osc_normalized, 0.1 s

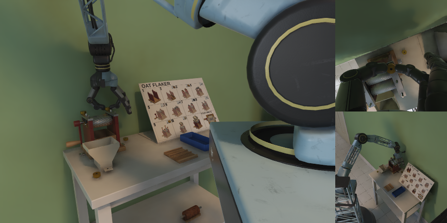R 575 -632 964, 6 -19 -98, -96 -26 -1, 16, tips 0 -20 157, 30 95 176, 0 19 158, -30 96 176. Base. Camera 216 295 1155, 9 -97 -22, -100 -9 -4

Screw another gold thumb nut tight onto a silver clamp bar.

[-0.002, 0.000, 0.000, 0.004, 0.008, -0.174, 0.98, 0.000, 0.000, 0.000, 0.000, 0.000, 0.000, 0.000, 0.000, 0.000, 0.000, 0.000, 0.000, 0.000, 0.000, 0.000]
